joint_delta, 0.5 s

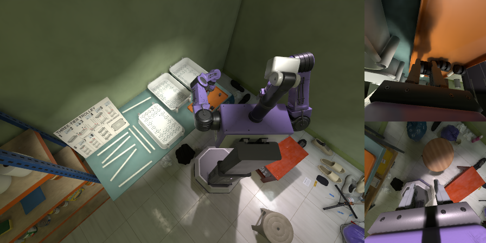R joints 145 -12 -4 131 -115 14 -67, 410 -250 164, 18 0 -98, 0 -100 0, 44. L joints 82 7 52 49 -35 -108 -146, 514 179 54, -41 35 -84, -63 -78 -1, 26. Torso joints 825. Base. Camera -323 342 1259, 44 2 -90, 1 -100 -2

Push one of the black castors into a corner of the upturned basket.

R500501500500501499500500 L651627432758433590686474 B500500500
